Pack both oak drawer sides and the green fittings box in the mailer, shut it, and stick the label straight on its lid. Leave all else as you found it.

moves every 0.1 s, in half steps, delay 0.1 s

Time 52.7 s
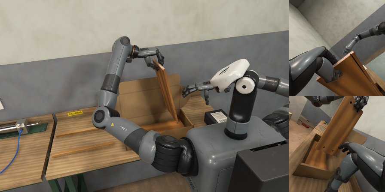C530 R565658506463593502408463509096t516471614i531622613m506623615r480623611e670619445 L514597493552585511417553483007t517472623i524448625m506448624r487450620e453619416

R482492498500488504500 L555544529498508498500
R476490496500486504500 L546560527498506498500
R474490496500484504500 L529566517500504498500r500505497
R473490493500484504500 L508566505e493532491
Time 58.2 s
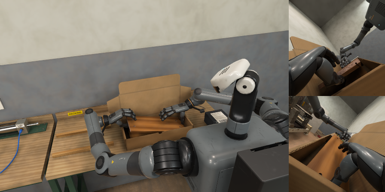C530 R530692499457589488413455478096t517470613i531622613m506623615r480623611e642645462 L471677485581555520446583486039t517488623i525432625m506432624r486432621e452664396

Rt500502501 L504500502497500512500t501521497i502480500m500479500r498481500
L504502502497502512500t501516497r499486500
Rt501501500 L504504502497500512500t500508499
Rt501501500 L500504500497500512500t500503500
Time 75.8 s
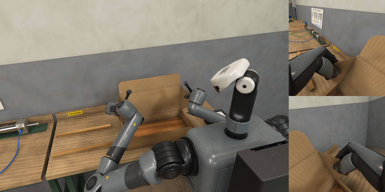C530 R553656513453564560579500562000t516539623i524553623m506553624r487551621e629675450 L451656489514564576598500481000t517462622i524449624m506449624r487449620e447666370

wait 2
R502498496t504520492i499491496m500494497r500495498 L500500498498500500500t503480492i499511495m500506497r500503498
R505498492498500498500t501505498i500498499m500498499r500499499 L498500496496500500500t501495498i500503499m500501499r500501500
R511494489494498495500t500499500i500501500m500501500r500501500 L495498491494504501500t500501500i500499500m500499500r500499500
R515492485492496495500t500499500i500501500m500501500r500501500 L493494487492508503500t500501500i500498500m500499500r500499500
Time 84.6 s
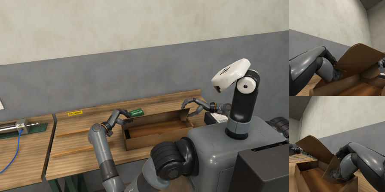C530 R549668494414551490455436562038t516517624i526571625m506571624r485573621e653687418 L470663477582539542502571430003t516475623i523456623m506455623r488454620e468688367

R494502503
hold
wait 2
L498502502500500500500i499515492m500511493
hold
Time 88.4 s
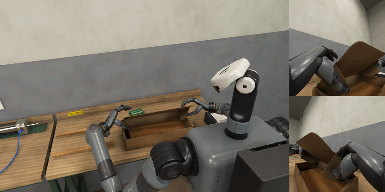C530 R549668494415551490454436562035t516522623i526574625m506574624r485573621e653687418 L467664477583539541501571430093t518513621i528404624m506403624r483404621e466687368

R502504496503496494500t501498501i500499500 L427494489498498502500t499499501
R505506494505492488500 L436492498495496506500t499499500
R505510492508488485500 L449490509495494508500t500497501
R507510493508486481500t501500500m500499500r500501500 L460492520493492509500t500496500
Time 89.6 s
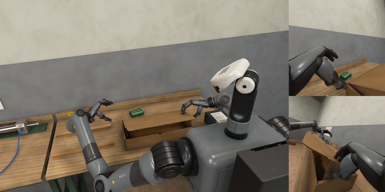C530 R552675491442580484421451538042t517517624i526575625m506577625r485574621e659676431 L440662491566561544502558418084t517504624i528404624m506403624r483404621e453672380

R503514494510492479500t500498500i500504500m500502500r500504500 L529514591482480522500
R501514494510494483500m500502499 L531516593482480522500
R500512496510496485500i500504499 L529516593482480522500
R500510496509496489500i500501500 L531518591482480522500
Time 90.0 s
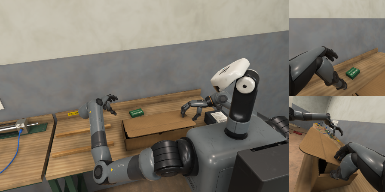C530 R553678490456589487413461530045t517517624i526577625m506579625r485577621e659672435 L445666511549576542505546411084t517504624i528404624m506403624r483404621e451666390

R500508498507498493500 L532520589482480522500
R498506498502498496500i500499500m500498500 L537524578482480522500
L542528564482478524500
Rm500497500 L546532549482478524500
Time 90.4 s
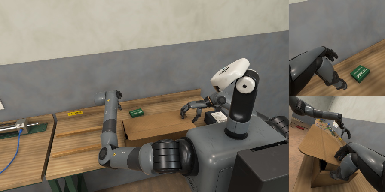C530 R553679489462592491410465526047t517516624i526578625m506580624r485578621e660670436 L451670529531588535511534407084t517504624i528404624m506403624r483404621e455660405

L549536535480480522500
L551538529480480522500
L551538529482478524500
Rm500497500 L551540531480478524500
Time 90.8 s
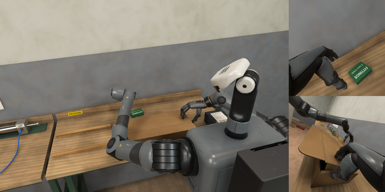C530 R553679489462592491410466526047t517516624i526578625m506579624r485578621e660670436 L460678538510596524521522405084t517504624i528404624m506403624r483404621e462658415

L549538531480480522500
L545536529482482522500
L542534524482482520500
Rm500496500 L534526519487486515500
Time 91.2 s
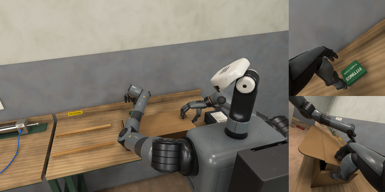C530 R553679489462592491410466526046t517516624i526578625m506579624r485578621e660670436 L470687544490599509532512406084t517504624i528404624m506403624r483404621e475655427

L523516514491492511500
L510508505
Rm500496500 L502502500500498502500
hold
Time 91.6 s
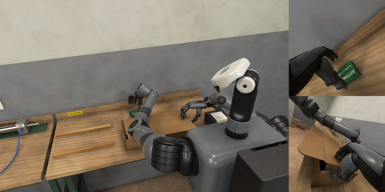C530 R553679489462592491410466526046t517516624i526578625m506579625r485578621e660670436 L475691547481598501538508408084t517504624i528404624m506403624r483404621e484652434

Rm500496500
L502500500t500502500i500498500m500498500r500497500
L500504500498504500500i500497500m500497500
L498508500496508500500t500502500
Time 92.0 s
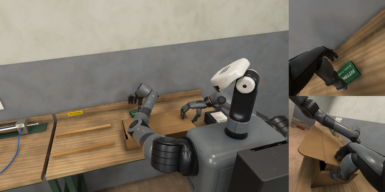C530 R553679489462592491410466526046t517516624i526578625m506578625r485578621e660670436 L475691547481598501538508408085t517504624i528403624m506402624r483403621e484652434

L498514500494512497500
Rm500497499 L496522500492514497500
L498530500492512497500
L498534500496510498500
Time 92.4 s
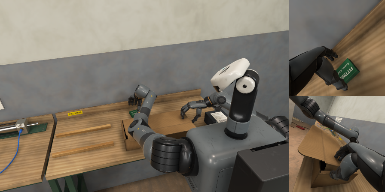C530 R553679489462592491410466526046t517516624i526578625m506577625r485578621e660670436 L474695546482598498530503405090t517506624i528401624m506400624r483401621e484651434

L500534500
L498534498
L500526500498500500500
L500516500
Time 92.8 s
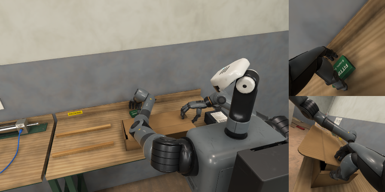C530 R553679489462592491410465526046t517516624i526578625m506577625r485578621e660670436 L474703546483599497527501404090t517506624i528401624m506400624r483401621e486653434

R502500500m500498499 L502506500
hold
Rm500499500
hold
Lt500498500i500504500m500502500r500501500
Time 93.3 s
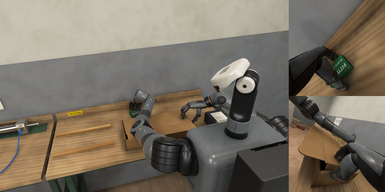C530 R553679489462592491410465526045t517516624i526578625m506577624r485578621e660670436 L475704546483599496527501404090t517506624i528401624m506400624r483401621e487653434

Lt500495500i499506500m500505500r500504500
Lt500495500i499506500m500505500
Rm500500501 Lt500496500i499506500m500505500r500504500
Rm500500501 Lt500496500i499506500m500505500r500504500
Lt500496500i499506500m500505500r500504500
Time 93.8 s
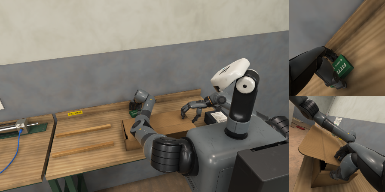C530 R553679489462592491410465526045t517516624i526578625m506577624r485578621e660670436 L475704546483599496527501404079t517501624i528407624m506405624r483404621e487653434

Rm500501500 Lt500496500i499506500m500505500r500504500
Lt500496500i499506500m500505500r500504500
Lt500496500i499506500m500505500r500504500
Rm500501500 Lt500496500i499506500m500505500r500504500
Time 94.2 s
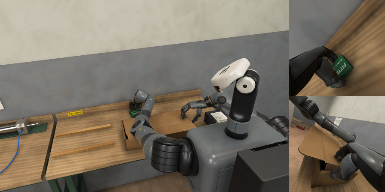C530 R553679489462592491410465526046t517516624i526578625m506577625r485578621e660670436 L475704546483599496527501404067t517496624i527415624m506412624r484410621e487653434

Lt500501500i499505500m500505500r500504500
Rm500501500 Li500501500m500505500r500504500
Lm500505500r500505500
L500502500500500500500m500505500r500505500
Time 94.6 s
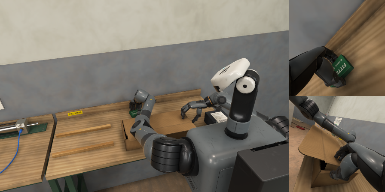C530 R553679489462592491410465526046t517516624i526578625m506578624r485578621e660670436 L475704546483599497527501404061t517495624i527419625m506417624r484414621e487653434

Lm500505500r500505500
Lm500505500r500505500
Lt500497500i500502500m500500499r501506500
Rm500501501 Lt500492500i500504500m500500499
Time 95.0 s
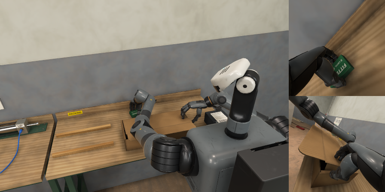C530 R553679489462592491410465526046t517516624i526578625m506578624r485578621e660670436 L475704546483599497527501404060t517497624i527419624m506423625r484420621e487653434

Lt500487500i499507500m500501500
Lm500504500
L498500500t500488500i499509500m500506500r500503499
L496490498i499509499m500506499
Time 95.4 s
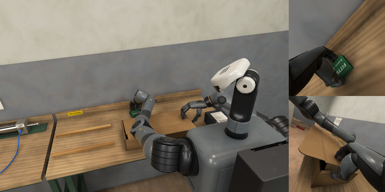C530 R553679489462592491410465526046t517516624i526578625m506578625r485578621e660670436 L475704546483599497527501404057t517494624i527419625m506422625r485424621e487653434

L494474495
L489450493500502500500t501487500i500507499
L479430486500506500500
L462426474500512500500
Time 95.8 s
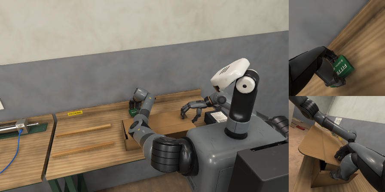C530 R553679489462592491410465526046t517516624i526578625m506579625r485578621e660670436 L474700546483599497526501404055t517494624i526422625m506423625r485425621e484653433

L445430463500520500500
Rm500499500 L434438451500524500500e422496454
R498500500498502500500 L429440445500528500500
R498496500496502504500 L432450437498528500500
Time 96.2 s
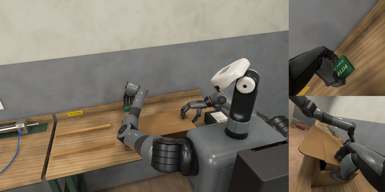C530 R553679489462592491410465526046t517516624i526578625m506579625r485578621e660670436 L463683538482598500513502401055t517494624i526422625m506423625r485427621e470652426

R500492502493502507500 L437460428498528500500
R500490504491504513500 L442474416498526498500
R499486506488506519500 L447486406500524498500
R499486506488508523500 L449492403500524500500
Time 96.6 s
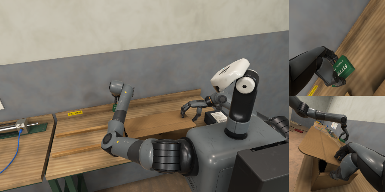C530 R553678489458590488412463529046t517516624i526578625m506578625r485578621e659672435 L450675525482598503495502400055t517494624i526422625m506423625r485427621e455652412

R499486506488510525500 L451494401498524500500
R497488506487510527500 L453494403498522498500
R495488506487512529500 L457494407498522498500
R495488506487516529500 L470496417498520500500
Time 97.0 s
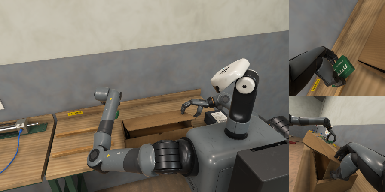C530 R552674491440578483423449540046t517516624i526578625m506578625r485578621e658677430 L438673501484598506475502403055t517494624i526422625m506423625r485427621e445654392

R495488506489516527500 L485498426498518500500
R495486508490516525500 L498500436498516498500t499487500
R493486507488518525500 L505500444498514498500
R493484511484518523500 L507502446498512500500e495496447
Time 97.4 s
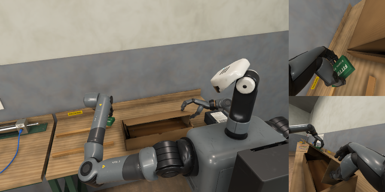C530 R550671492423562485440440553047t517515624i526578625m506578625r485578621e656683423 L434672485485598508462502407055t517494624i526422625m506423625r485427621e442654377

R491482513482516516500 L509502447500512500500
R490478517479514510500t500502500 L509500447500512498500
R490476521473512505500 L509500447498514498500
R490474525472510503500 L509502447498514500500t502487500m500506499
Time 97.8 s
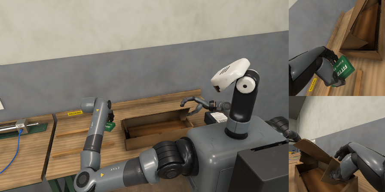C530 R549667495415551487454440566047t517514624i526578625m506578625r485578621e654685420 L436672475485598510455502411055t516494624i526422625m506423625r485427621e441654366

R489474527472510501500 L509502449498512500500
R489476527472510501500 L509500449498512500500
R487478529472512499500t500503500 L511500447498514500500
R487478531470512499500 L523500448500516498500
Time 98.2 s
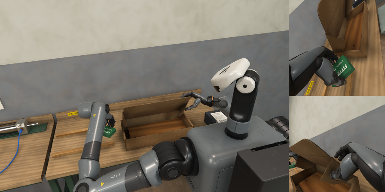C530 R547661501413546483461457582047t516515624i526578625m506578625r485578621e651684426 L438672462487598511445502416055t517494624i526422625m506423625r485427620e443655356

R487480531470512497500 L537500451500516498500
R487484531472512497500t501503500 L560502458498518500500
R489486529476512498500 L580502464498522500500
R492490523482508496500t502502500 L583502478498520500500
